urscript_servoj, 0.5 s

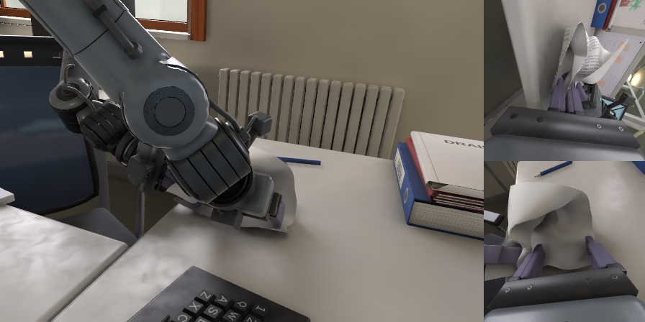R joints 52 17 -112 40 -5 34 -128, 543 -64 19, 14 75 -65, 98 -18 0, 80. L joints 10 2 -74 53 45 -6 -55, 457 -49 24, 89 -28 -36, 34 -11 93, 6. Torso joints 530. Base. Camera 599 -557 291, -14 92 -36, 98 18 7
servoj([0.9126, 0.2914, -1.9546, 0.6957, -0.0910, 0.5938, -2.2404]) # right
rq_move(39) # right
servoj([0.1777, 0.0326, -1.2901, 0.9270, 0.7819, -0.0985, -0.9685]) # left
rq_move(238) # left
set_torso([0.530])
set_base([0.000, 0.000, 0.0000])

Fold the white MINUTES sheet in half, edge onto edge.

servoj([0.9693, 0.3958, -1.9608, 0.8506, -0.1111, 0.5512, -2.2390]) # right
rq_move(66) # right
servoj([0.1822, 0.0162, -1.2854, 0.8864, 0.7644, -0.0832, -0.9537]) # left
rq_move(255) # left
set_base([0.000, 0.000, -0.0007])
